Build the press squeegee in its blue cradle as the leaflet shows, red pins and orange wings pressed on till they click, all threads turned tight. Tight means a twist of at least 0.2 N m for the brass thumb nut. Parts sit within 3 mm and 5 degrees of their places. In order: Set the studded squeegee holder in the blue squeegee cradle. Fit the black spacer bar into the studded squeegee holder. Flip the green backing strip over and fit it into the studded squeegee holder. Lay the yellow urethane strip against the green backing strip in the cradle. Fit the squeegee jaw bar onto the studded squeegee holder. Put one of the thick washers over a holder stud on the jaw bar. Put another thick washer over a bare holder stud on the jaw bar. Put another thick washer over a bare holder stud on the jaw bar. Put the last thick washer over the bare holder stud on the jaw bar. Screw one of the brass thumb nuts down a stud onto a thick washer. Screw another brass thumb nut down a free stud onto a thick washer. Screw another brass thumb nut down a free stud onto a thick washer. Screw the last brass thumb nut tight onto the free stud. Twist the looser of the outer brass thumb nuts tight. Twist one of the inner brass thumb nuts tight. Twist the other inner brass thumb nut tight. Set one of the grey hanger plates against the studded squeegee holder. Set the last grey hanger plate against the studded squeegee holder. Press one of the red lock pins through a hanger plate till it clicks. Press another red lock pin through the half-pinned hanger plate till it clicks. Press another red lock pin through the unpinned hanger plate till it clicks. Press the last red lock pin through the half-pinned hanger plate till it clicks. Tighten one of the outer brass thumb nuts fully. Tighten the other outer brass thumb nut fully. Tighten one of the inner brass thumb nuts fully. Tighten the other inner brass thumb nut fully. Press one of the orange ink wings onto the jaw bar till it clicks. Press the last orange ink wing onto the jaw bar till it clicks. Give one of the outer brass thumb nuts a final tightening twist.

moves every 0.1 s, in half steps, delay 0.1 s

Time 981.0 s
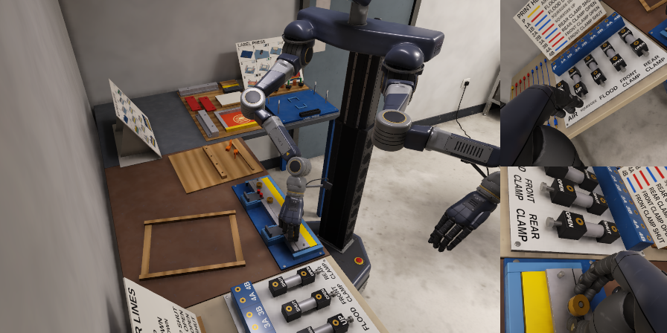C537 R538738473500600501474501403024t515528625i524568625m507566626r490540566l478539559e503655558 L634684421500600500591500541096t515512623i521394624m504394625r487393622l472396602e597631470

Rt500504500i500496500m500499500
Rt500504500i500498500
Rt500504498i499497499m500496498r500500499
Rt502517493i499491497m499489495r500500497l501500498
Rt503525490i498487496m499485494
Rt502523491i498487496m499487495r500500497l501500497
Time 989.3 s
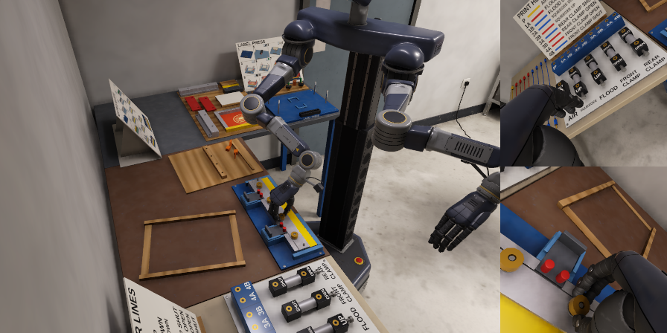C537 R528739495501600500408501462014t510533623i524562625m505562625r490540558l479540553e504664563 L634684421500600501591500542096t515512623i521394624m504394625r487393622l472396602e597631470

R499498504500522500500i496482493r499501499l500501499
R499498502
Rt513533484i495481492m501486493r500501499l500501499
hold
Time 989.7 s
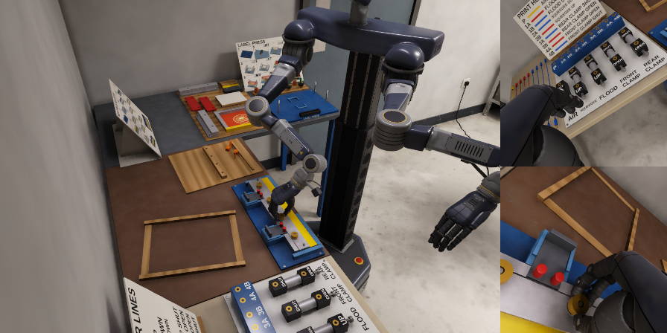C537 R528739496500600501403500477011t510534623i526562625m505560624r490541557l478541552e508665560 L634684421500600500591500541096t515512623i521394624m504394625r487393622l472396602e597631470

R499498502500502500500
R500498500500514500500t514533484i494480492r499502499
R500498500500526500500
R500498500500532500500
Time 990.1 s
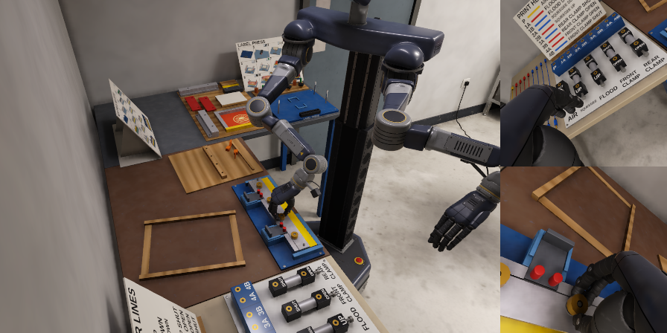C537 R528739496500600501402500481012t511534623i526562625m506560624r490542556l478542551e509665559 L634684422500600500591500541096t515512623i521394624m504394625r487393622l472396602e597631470

R500498500500532500500t515534483i496479491
R500498500500532500500
R500498500498528499500e522494480
R500498500497516501500t517534483i494479491
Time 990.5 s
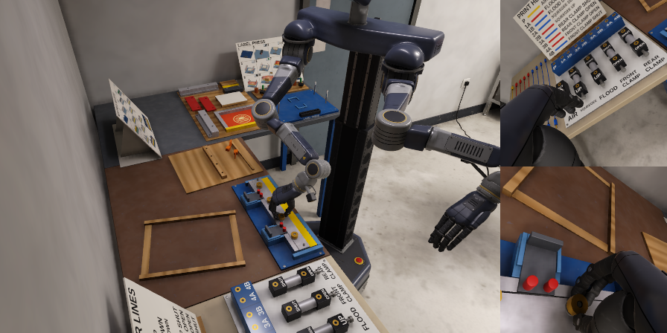C537 R528739496500600501400500507012t510534623i526562625m507560624r489543555l478542551e514666557 L634684421500600500591500541096t515512623i521394624m504394625r487393622l472396602e597631470

R498498499500506500500
hold
R500498500t518534482
R500498500499504502500
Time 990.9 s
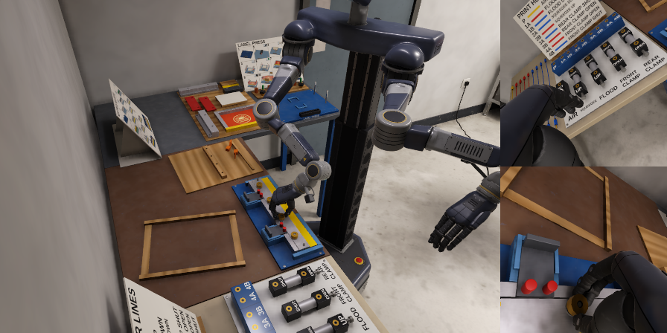C537 R528739496500600501401500511013t510534623i524563625m507560624r489543555l478542551e515665555 L634684421500600500591500541096t515512623i521394624m504394625r487393622l472396602e597631470

R500498500499516502500
R500498500498528499500t519535482i496477491
R499498496498532499500
R497496490497532501500t517533482m499492496
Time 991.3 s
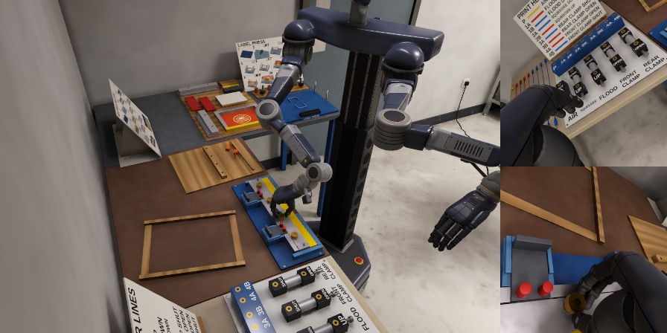C537 R529739497500600501403500525008t513535623i522565626m506552621r489543555l478542551e518666554 L634684422500600500591500541096t515512623i521394624m504394625r487393622l472396602e597631470

R495496490497532501500i499474489m500502502
R493498491498528499500m500505503
R493496491498516499500t517531483i495472488
Rt506529486i490481493m500496497
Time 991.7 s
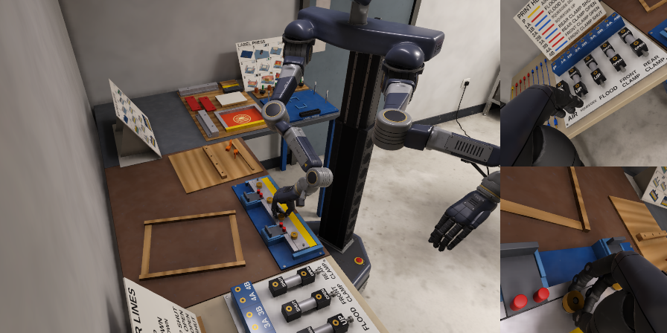C537 R529739497500600502410499545004t513538622i532563625m506552621r489543555l478542551e523666551 L634684422500600500591500541096t515512623i521394624m504394625r487393622l472396602e597631470

hold
Rt507531485i489478492m499491496
R494496494497500501500t511527487m499493498
R496496499t511516494i497483495m500500501r500499502l500499501
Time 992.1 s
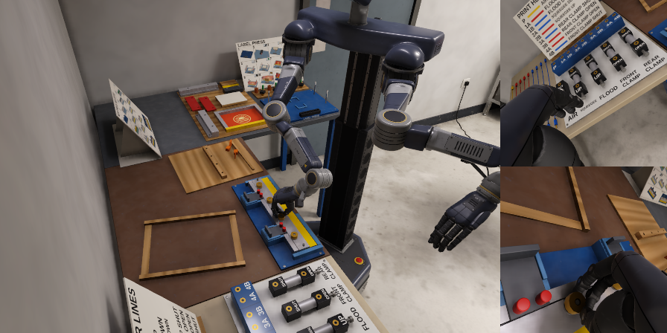C537 R529739496500600502411499546000t505544620i524564626m505549620r489543555l478542551e524665551 L634684421500600500591500541096t515512623i521394624m504394625r487393622l472396602e597631470

R499496502t511494502i500497498m501513504r500498506l500499503
R502496505501498498500t510480504i500507499m501522505r500499506l501497506
R502492505t509477504i499508499m501522504r500498508l501498507
R501488504500500500500t508479503i499508500
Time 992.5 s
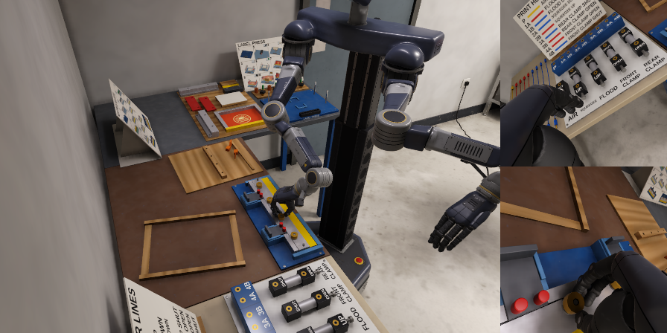C537 R529738497500600502411500545019t512532623i524568625m506565625r490542561l478539555e523666551 L634684421500600500591500541096t515512623i521394624m504394625r487393622l472396602e597631470

R501488504t503490501i500504500m500504500
R501488504t500499500i500501500
R499486504i500499500
R499486504
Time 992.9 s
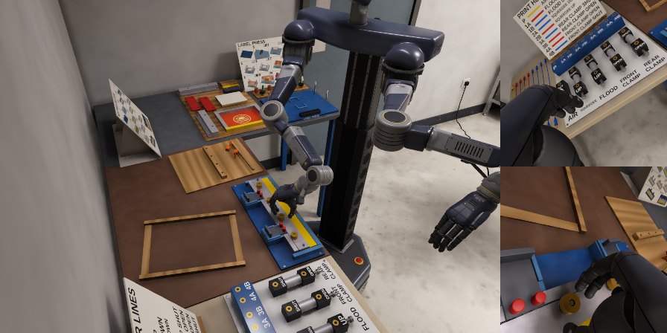C537 R529736497500600502411499545039t517519625i524573625m506573625r490540566l478539559e522665552 L634684421500600500591500542096t515512623i521394624m504394625r487393622l472396602e597631470

R499488502t499502500
hold
hold
hold
R501496504500488500500t500503500i500498500m500499500
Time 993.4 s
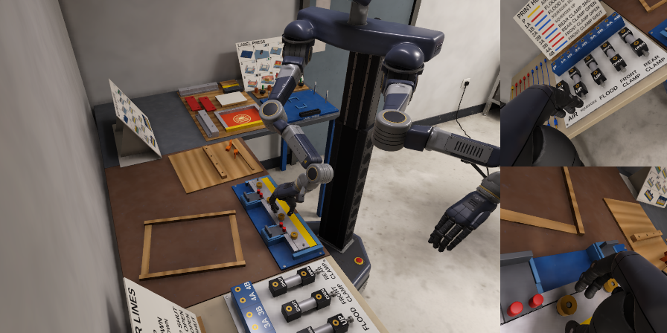C537 R529734497500600502411499545035t515522624i524572625m506572625r490540566l478539559e521665552 L634684421500600500591500541096t515512623i521394624m504394625r487393622l472396602e597631470

R499494504500476500500t501510498i499495499m500495499r500500499l501501499
R499494502498464499500t500501500i500499500m500499500r500500501l500500501e471494511
R499494502498452499500t500498500
R499494502500444500500r500500501l500500501
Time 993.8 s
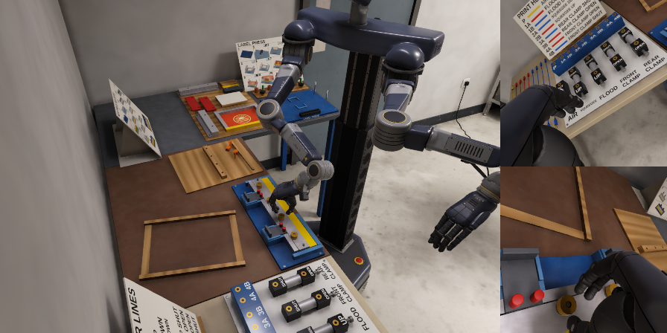C537 R529733497500600501405500530026t516528624i523569625m506569625r490540565l479539559e517664553 L634684421500600500591500541096t515512623i521394624m504394625r487393622l472396602e597631470

R499496502500442500500
R498496499498440499500t500499500e455490524
R498496499498438499500
R497496501498438499500e453482526
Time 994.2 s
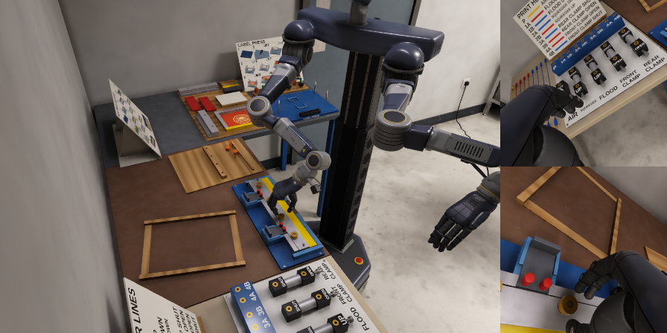C537 R529733496500600501401500486033t515523624i524571625m506571625r490540566l478539560e508663559 L634684421500600500591500541096t515512623i521394624m504394625r487393622l472396602e597631470

R499498502498440499500
R499498502500446500500
R499498502500454500500
R499502502498466499500e477486517
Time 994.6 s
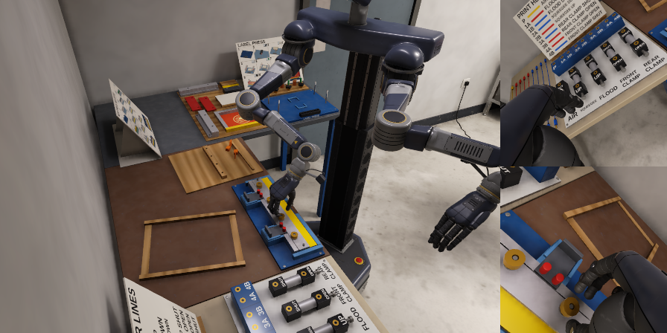C537 R529732496499600500417500444033t515523624i524571625m506571625r490540566l478539560e498660565 L634684421500600500591500541096t515512623i521394624m504394625r487393622l472396602e597631470

R499506502499478497500
R499502502500488500500
R499500502500496500500
hold
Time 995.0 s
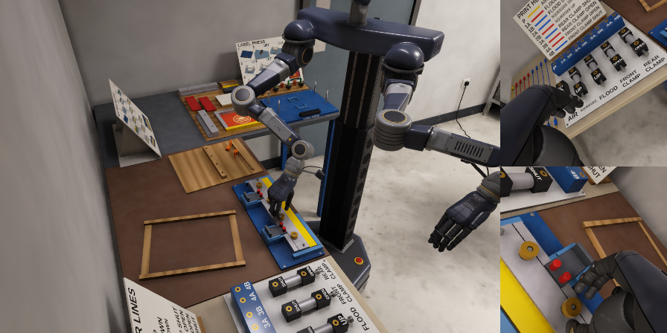C537 R528733496500600500430500429033t515523624i524571625m506571625r490540566l478539560e494658568 L634684421500600500591500541096t515512623i521394624m504394625r487393622l472396602e597631470

hold
R499508502
R499518502
R499522502500502500500
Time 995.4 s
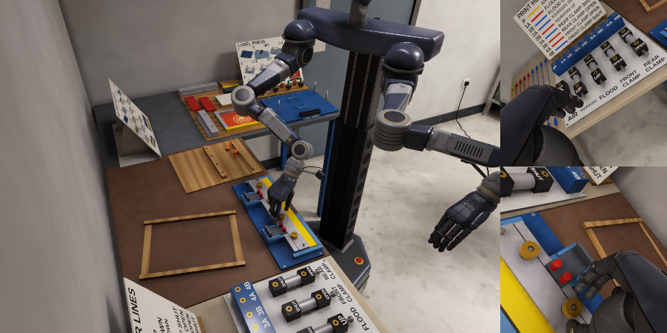C537 R528733495500600500430500429033t515523624i524571625m506571625r490540566l478539560e494658568 L634684421500600500591500541096t515512623i521394624m504394625r487393622l472396602e597631470

R499520502
R499512504
R499504504
hold
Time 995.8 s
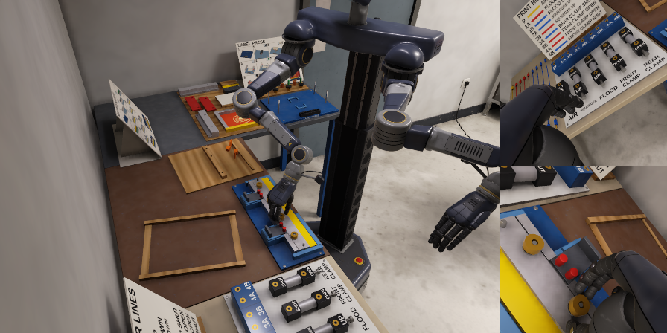C537 R528738495500600500429500430033t515523624i524571625m506571625r490540566l478539560e496660568 L634684421500600500591500541096t515512623i521394624m504394625r487393622l472396602e597631470

Rt500503500i500496500m500496500
Rt500504500i500495500m500495500
Rt500504500i500495500
Rt500504500i500495500m500495500
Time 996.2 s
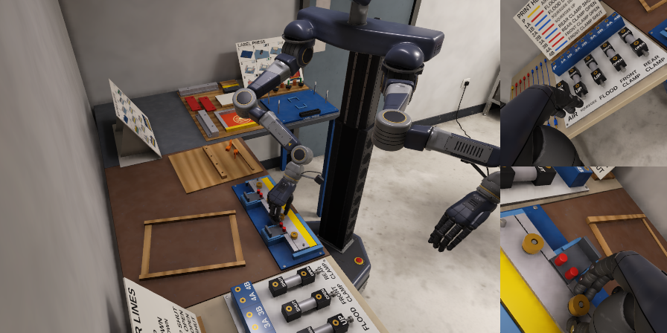C537 R528738495500600500429500430026t515526624i524567625m506567625r490540566l478539560e496660568 L634684421500600500591500541096t515512623i521394624m504394625r487393622l472396602e597631470

Rt500503500i500495500m500495500
Rt500503500i500499500m500498500
Rt500503501m500501500
Rt499500500i500497499m500498499
Rt501513496i499490497m500491497r500500498l501500499
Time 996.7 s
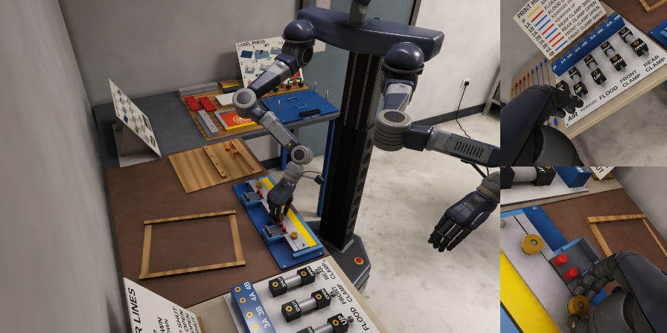C537 R528738495500600500429500430021t515530625i524565626m506566626r490540566l478539560e496660568 L634684421500600500591500541096t515512623i521394624m504394625r487393622l472396602e597631470

Rt502525490i498483495m499485494r500500497l501500497
R501498503501502498500t503526489i497484495m499485494
R501498503501516498500t502524490i497486495m499487494r500500497l501500497
R501498504500530500500t502523491m500488495r500500497l501500497e521508482
R501498504500536500500
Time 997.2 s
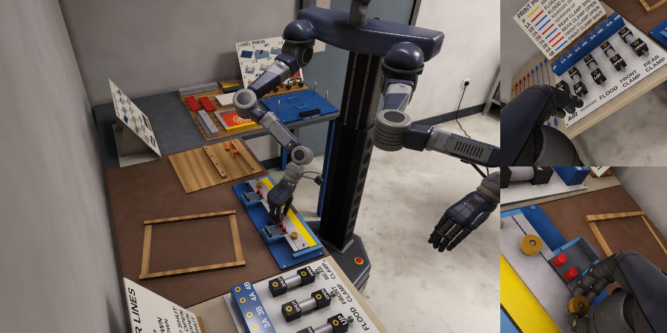C537 R528738495501600501425501433016t515532624i524562625m505563625r490540563l479539557e497661568 L634684421500600500591500541096t515512623i521394624m504394625r487393622l472396602e597631470

R501498504500536500500t504524491i497485495m500488495r500500497l500500498
R501498504500536500500t506528488i497484494m500486493l500500498
R501498504500538500500t508531486i496483493m500483492r500501497l500500498e530506477
R500498506500538500500t510532485i496482493l500501498
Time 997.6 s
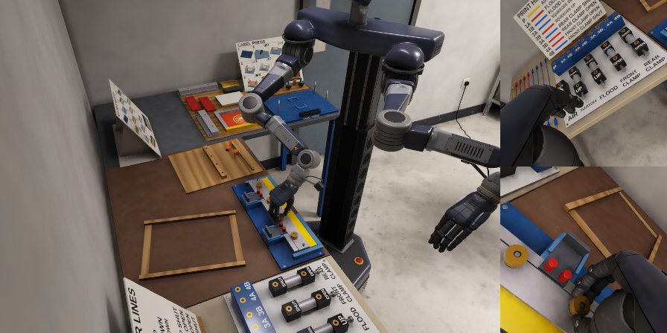C537 R528738495501600500412501452015t511532623i525561625m505563625r490540560l479539554e502664564 L634684421500600501591500542096t515512623i521394624m504394625r487393622l472396602e597631470

R500498506502536501500m500482491r500501498
R500498506502522501500t513532485i496483493r500501498
hold
Rt516532485m498481491r500501499l500501499
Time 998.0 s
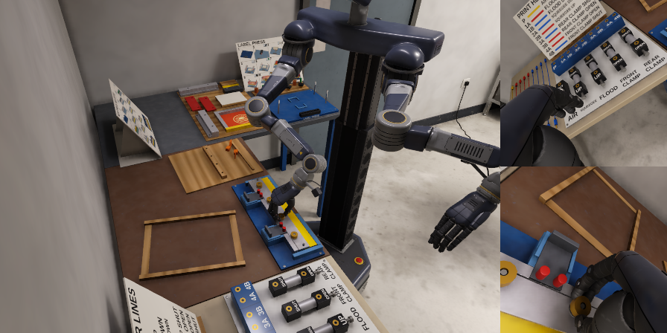C537 R528739495500600500403500477013t508533623i525559625m508564625r490541557l479540552e508665560 L634684421500600501591500541096t515512623i521394624m504394625r487393622l472396602e597631470

R500498506500502500500
hold
R500498506500504500500t517532484m498480490r499502499l500501500
R498498506500512500500
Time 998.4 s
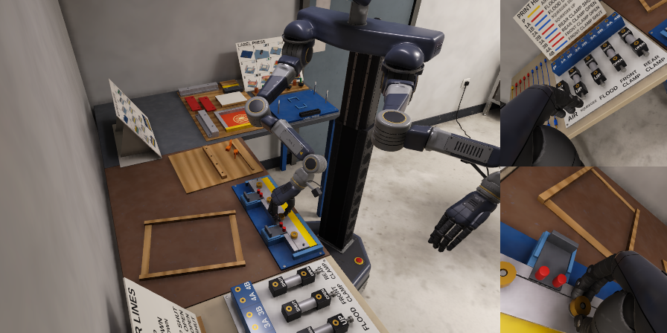C537 R528739495500600500403500478014t509533623i525560625m507564625r490542556l478541551e508665560 L634684421500600500591500541096t515512623i521394624m504394625r487393622l472396602e597631470

R499498504501520498500
R501498504501522498500t517533484i495483493
R501498504500518500500
R501498504500512500500t519533484m496479490
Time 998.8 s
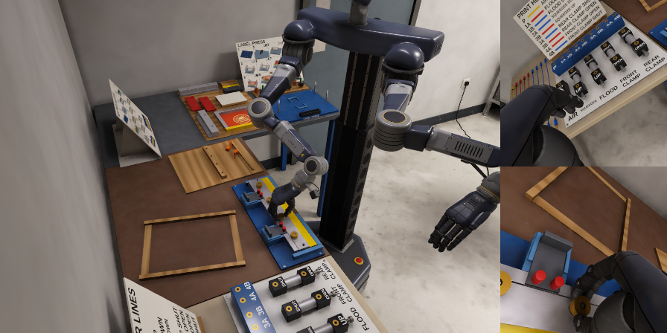C537 R528738495500600500401500490014t509533623i526560625m509564625r489543556l478542551e510666559 L634684421500600500591500542096t515512623i521394624m504394625r487393622l472396602e597631470

R501498504
Rt519533483i496480491
hold
Rt514526489i497484494m498487494
Rt505509497i499495498m499495498
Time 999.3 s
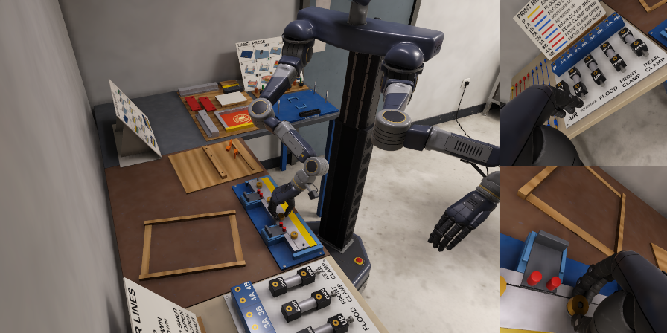C537 R528738496500600501400500493014t512532623i525562625m508562625r489543556l478542551e511666558 L634684421500600500591500541096t515512623i521394624m504394625r487393622l472396602e597631470

Rt500499500i500501500m500501500
Rt500498500i499502500m501502500
Rt501497500i499503500m501503500
Rt501496500i499504500m501503500
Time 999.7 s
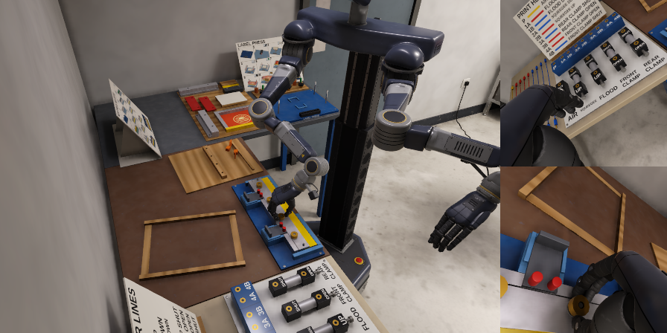C537 R528738495500600500400500493019t511530623i525564626m508565625r489543556l478542551e511666558 L634684421500600500591500542096t515512623i521394624m504394625r487393622l472396602e597631470

Rt503490501i500509500m499509500r500498504l501498503
Rt503492501i500507500m499509500r500499503l500499503
Rt503495501i500504500m498506500r500498507l500499504
Rm499500500r500499504l500499502
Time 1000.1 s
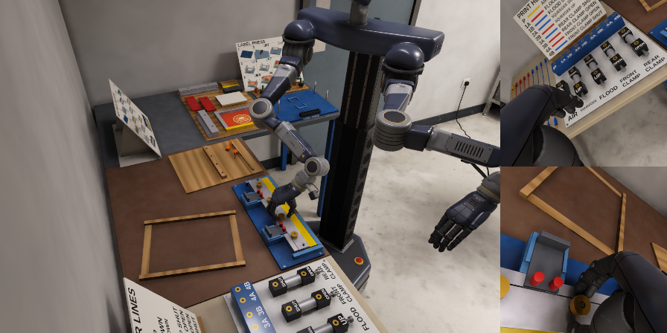C537 R529738495501600500400501493036t514522624i524572625m507574625r490542559l478541554e511666558 L634684421500600500591500542096t515512623i521394624m504394625r487393622l472396602e597631470

Rr500500504l501498504
Rm500498500r500500502
Rr500500502l501499503
Rr500500502
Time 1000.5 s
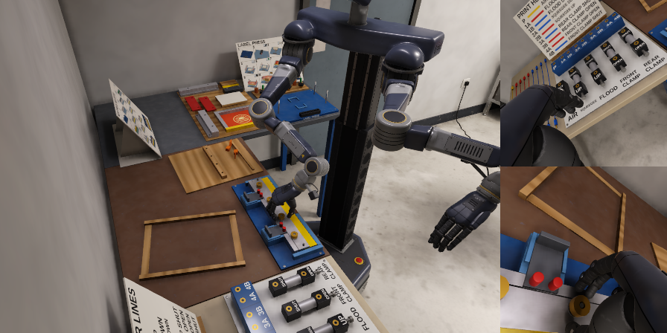C537 R528738495501600500400501493036t515521624i524572625m506572625r490541564l479539558e511666558 L634684421500600500591500541096t515512623i521394624m504394625r487393622l472396602e597631470

Rr500500502l500500502
R499496504r500499501
R499482504
R501468503500498500500t500501500i500499500
R501474503500488500500t501507499i499496499m500497499r500500499l501501499e485484499
R501484504500474500500t500501500i500499500m499500500r501500500l501500500e476484506
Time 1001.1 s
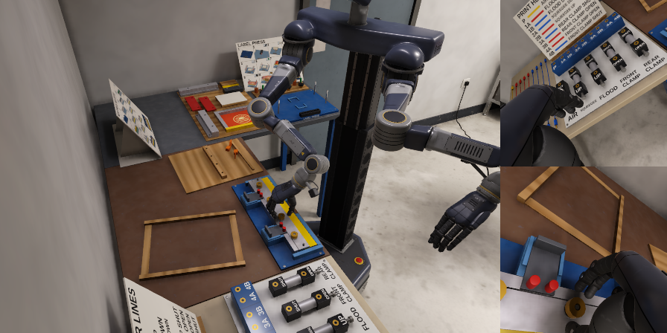C537 R528735495501600500400501493036t515521624i524572625m506572625r490540566l478539560e510665558 L634684421500600500591500541096t515512623i521394624m504394625r487393622l472396602e597631470

R499492504500462500500m500499500e469488515
R499494504500454500500r500500501e465490521
R501496504500450500500t500499500
R502498505498448499500
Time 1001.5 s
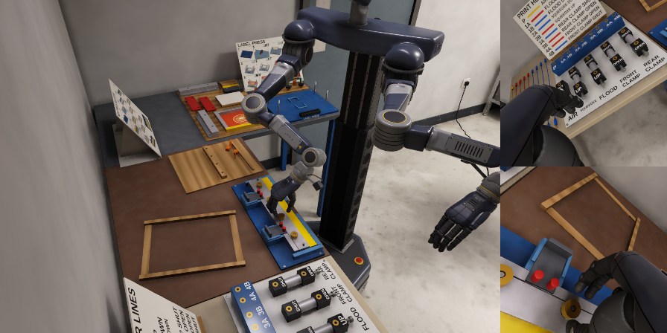C537 R528733495500600501406500467033t515523624i524571625m506571625r491540566l479539560e503662561 L634684421500600501591500541096t515512623i521394624m504394625r487393622l472396602e597631470

R501498503498452499500e466484524
R499498502500460500500
R499502502500472500500
R501504504498480499500
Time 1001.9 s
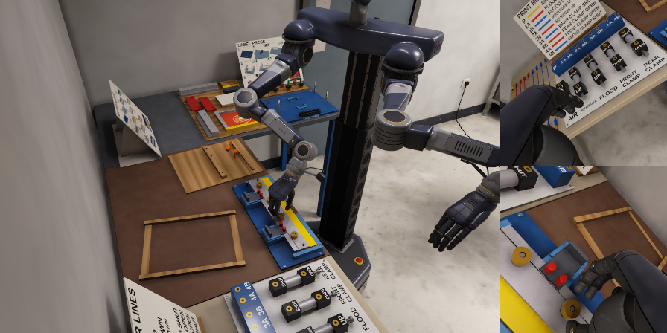C537 R528732495500600501423500436033t515523624i524571625m506571625r490540566l479539560e496659567 L634684421500600500591500541096t515512623i521394624m504394625r487393622l472396602e597631470

hold
hold
R501498503500500500500
hold
R499500502
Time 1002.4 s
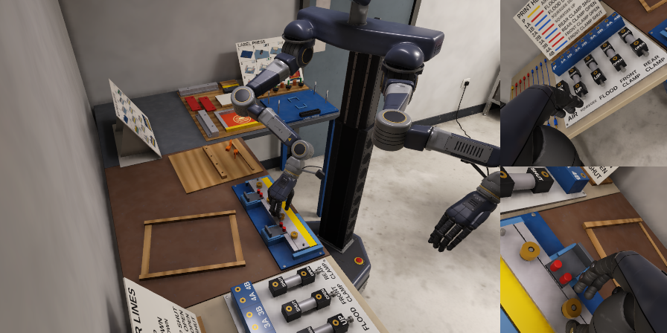C537 R529733496500600500430500429033t515523624i524571625m506571625r490540566l479539560e494659569 L634684421500600500591500541096t515512623i521394624m504394625r487393622l472396602e597631470

R499510504
R499520504e506504496
R499522504
R499520502500502500500
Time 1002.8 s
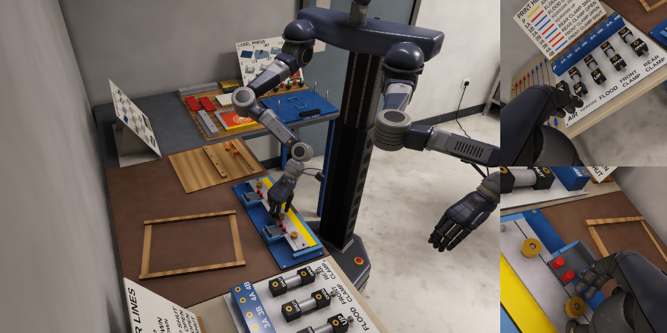C537 R528736496500600500430500429033t515523624i524571625m506571625r490540566l479539560e495659568 L634684421500600500591500541096t515512623i521394624m504394625r487393622l472396602e597631470

R499512504
hold
hold
R501498503t500504500i500496500m500497500
Rt500505500i500495500m500496500
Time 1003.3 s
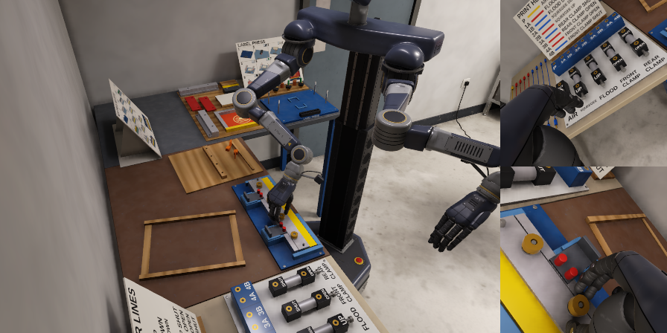C537 R528738496500600500429500430033t515523624i524571625m506571625r490540566l479539560e495661568 L634684421500600500591500541096t515512623i521394624m504394625r487393622l472396602e597631470

Ri500495500m500496500
Rt500504500i500495500m500496500
Rt500504500i500495500m500496500
Ri500494500m500496500
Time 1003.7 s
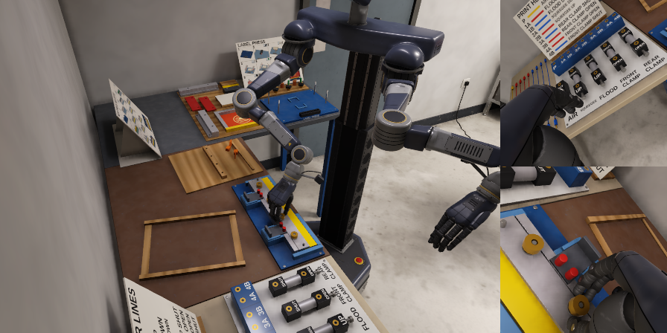C537 R528738496500600500429500430023t515528624i524565626m506566625r490540566l479539560e496661568 L634684421500600500591500541096t515512623i521394624m504394625r487393622l472396602e597631470

Rt500504500i499499500m500501500
Rt500507498i499495498m500497499r500500499
R501500504t502521493i498489496m499490496r500500497l500500498
Rt504532486i497481493m499483493
R499500504500502500500t504534484i497480492m499483492r500500497l501500497
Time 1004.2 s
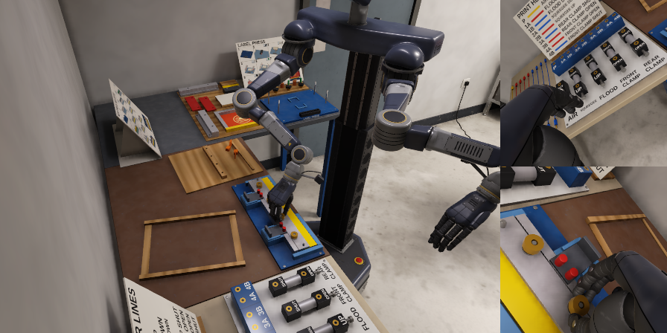C537 R528738496500600500429500430017t515531624i524563626m506564625r490540565l479539559e496661568 L634684421500600500591500541096t515512623i521394624m504394625r487393622l472396602e597631470

R499498504500514500500i496480492m499482492r500500497l501501497
R499498504500530500500t503534484r500500497
R501498503500536500500r500500497l500500498
R499498504500538500500r500500497l500500498e528508476
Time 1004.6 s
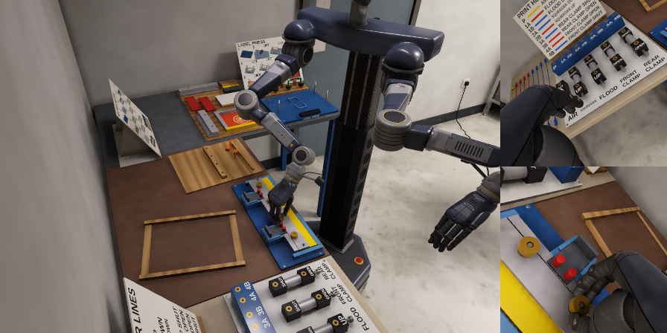C537 R528738495500600500422500438015t514533624i523562625m505564625r490540561l479540556e498662567 L634684421500600500591500542096t515512623i521394624m504394625r487393622l472396602e597631470

R498500506500538500500
R498498506500538500500t509533484r500501497l500501498
R497498508502538501500
R497498508502536501500
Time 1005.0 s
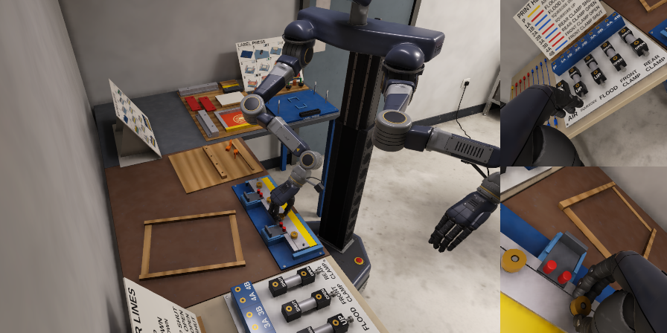C537 R529738495500600500408500461014t509533623i523561625m505564625r490540558l479540553e504665563 L634684421500600501591500542096t515512623i521394624m504394625r487393622l472396602e597631470

R497498509500524500500t513533485m500481491r500501499l500501499
hold
Rt516533484i497483493r499501499l500501499
R498498512502502501500
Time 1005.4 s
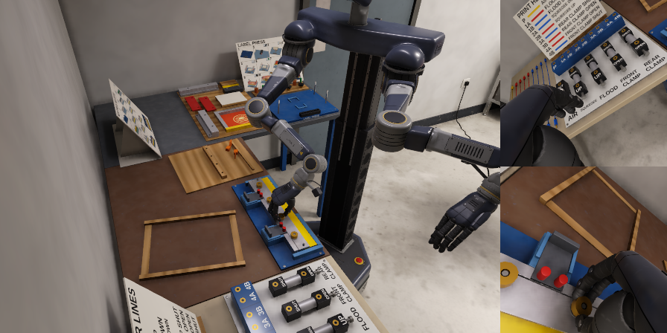C537 R529738494500600500403500477013t507534623i524560625m504564625r490541557l478541552e508666561 L634685421500600501591500542096t515512623i521394624m504394625r487393622l472396602e597631470

R499498510502504501500
R497498509502512501500t517533484r500502499
R497498508500520500500
R497498508500524500500
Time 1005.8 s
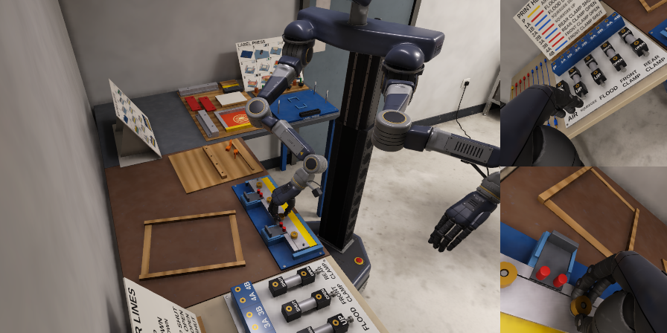C537 R529738495500600500402500479012t508534623i525560625m503563625r490542556l478541551e508666560 L634684421500600500591500541096t515512623i521394624m504394625r487393622l472396602e597631470

R497498509502522501500e515496486
R497498509502514501500t518533484i496483493m502481490
hold
hold
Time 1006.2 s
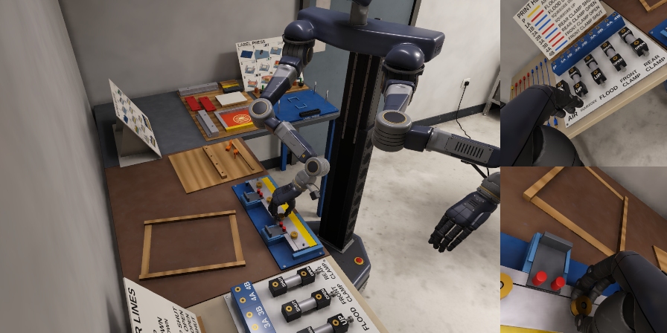C537 R529738495500600500400500491012t508534623i525559625m504564625r490543556l478542551e511666558 L634685421500600501591500541096t515512623i521394624m504394625r487393622l472396602e597631470

Rt519533483i494483492m499479490
R499498504500500500500
hold
Rt520534483m502480490
